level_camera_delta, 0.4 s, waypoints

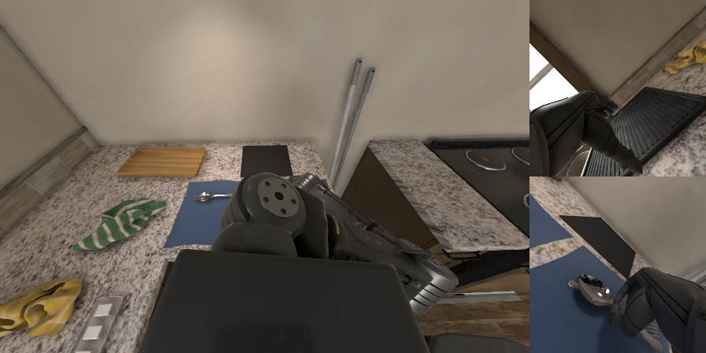R 112 573 465, -1 99 10, -5 -10 99, 0, tips 15 30 90, 16 44 92, 6 37 54, -9 36 48, -18 34 43. L -384 490 -283, -52 85 4, 85 53 -6, 81, tips 13 10 103, 18 -89 104, 3 -90 105, -11 -90 102, -24 -88 86. Base. Head -86 46. Camera 1513, 0 72 70, 100 0 0

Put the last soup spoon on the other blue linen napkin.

R500510500500500500501t500503499i500496498r500500500l500500500 L500500500500500500500 B500500500
